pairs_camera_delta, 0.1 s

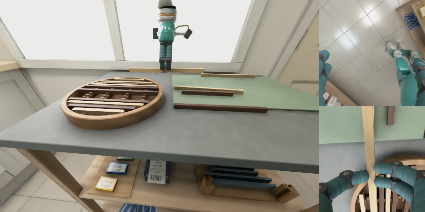R 25 -146 421, 0 84 54, -8 53 -84, 6, tips 0 -12 130, 12 11 131, -12 11 131. L -433 26 -257, 1 84 54, 69 -39 60, 126, tips 0 75 145, 12 -74 147, -12 -74 147. Base. Head -46 33. Camera 196, 0 -84 -54

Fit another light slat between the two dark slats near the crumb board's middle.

R: position x=-58 y=+11 z=-17 rotation rx=+0.0 ry=+0.0 rz=+0.4 grip=-6 thumb thumb_x=+0 thumb_y=+6 thumb_z=-3 index index_x=+0 index_y=-4 index_z=-2 middle middle_x=+0 middle_y=-4 middle_z=-2 | L: position x=+0 y=+0 z=+0 rotation rx=+0.0 ry=+0.0 rz=+0.0 | base forward=+0 left=+0 turn_left=+0.0 | head pan=+0.1 tilt=+0.0
